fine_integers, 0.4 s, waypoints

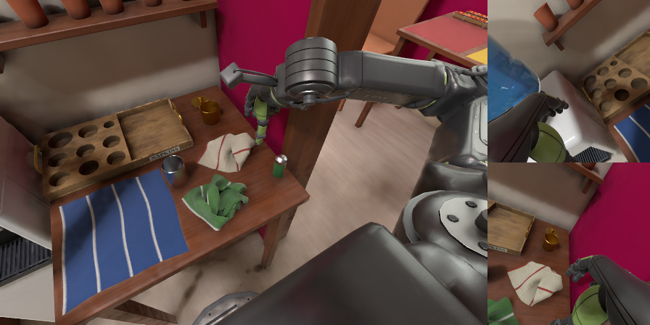R 406 -251 181, 7 15 -99, 94 -35 1, 72, tips 15 4 125, 24 92 126, 6 90 126, -10 40 66, -21 39 59. L 502 285 253, 0 0 -100, -100 0 0, 96, tips 15 12 123, 21 -106 124, 4 -106 125, -13 -107 122, -28 -104 102. Base. Head -30 52. Camera 87 -38 536, 53 -31 -79, -50 -87 0
40601,-25061,18144,-25067,-17404,-2145,7192,1520,408,12500,2368,9226,12572,593,8974,12562,-978,3989,6617,-2105,3920,5948,50239,28523,25274,22196,-22199,-11,9600,1500,1195,12309,2112,-10564,12424,398,-10618,12530,-1257,-10691,12154,-2816,-10436,10223,0,0,0,-5221,9077

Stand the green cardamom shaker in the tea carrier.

38097,-29125,15468,-25667,-16086,-2697,5370,1574,1945,12397,2300,8210,12558,590,8014,12420,-977,3989,6467,-2088,3923,5848,50257,28596,25260,22198,-22202,-9,9600,1500,1195,12309,2112,-10564,12424,398,-10617,12530,-1257,-10692,12153,-2816,-10435,10223,0,0,0,-5207,9076
